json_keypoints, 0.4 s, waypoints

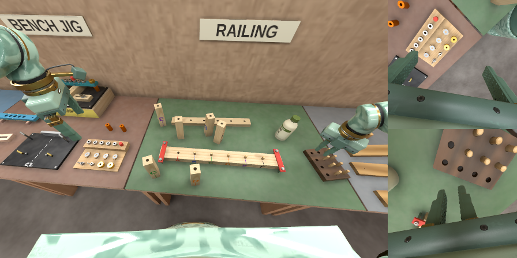R 392 -549 918, 0 0 -100, -78 -63 0, 21. L 406 352 1105, -1 0 -100, -92 -40 1, 110. Base. Head -1 52. Camera 125 -2 1416, 62 -1 -78, -2 -100 0
{"right": {"points": [392.2, -549.7, 1038.4, 407.5, -536.4, 918.4, 376.1, -561.9, 918.4]}, "left": {"points": [407.7, 351.8, 1225.3, 346.5, 326.2, 1106.0, 465.8, 377.8, 1104.5]}, "base": [0.0, 0.0, 0.000], "head": [-0.023, 0.899]}

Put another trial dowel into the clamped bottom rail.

{"right": {"points": [388.8, -610.7, 1025.5, 404.3, -598.1, 905.5, 372.8, -623.7, 905.6]}, "left": {"points": [407.7, 351.8, 1225.2, 346.4, 326.2, 1106.0, 465.7, 377.9, 1104.5]}}
